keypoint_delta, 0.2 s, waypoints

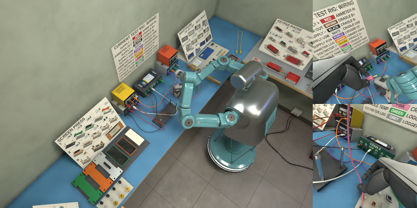R 153 1443 983, -17 94 -30, -87 0 50, 7, tips 15 31 124, 15 63 125, 6 44 74. L 172 1176 948, 24 94 24, 71 0 -70, 0, tips 8 -35 124, 17 -54 126, 6 -46 63. Base. Camera 1474, -1 85 53, 100 1 0

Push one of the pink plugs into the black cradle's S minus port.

R500500499495500504505500498t500504500i501495500m500500500 L500500500503500497497500503t504490497i501510497m500500500 B500500500
